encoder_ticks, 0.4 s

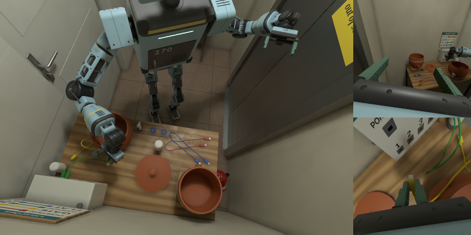R joints 49 52 -37 94 -147 92 85, 508 -478 137, 24 -39 -89, -87 -48 -2, 15. L joints -1 48 60 121 122 -70 135, 342 434 484, 72 -69 -7, -69 -70 -19, 110. Torso joints 491. Base. Camera 725 -266 1103, -32 19 -93, 34 94 7
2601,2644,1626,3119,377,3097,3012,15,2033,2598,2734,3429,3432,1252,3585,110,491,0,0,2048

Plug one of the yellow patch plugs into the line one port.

2541,2724,1609,3108,379,2866,2828,0,2032,2598,2732,3428,3431,1252,3584,110,491,0,0,2048
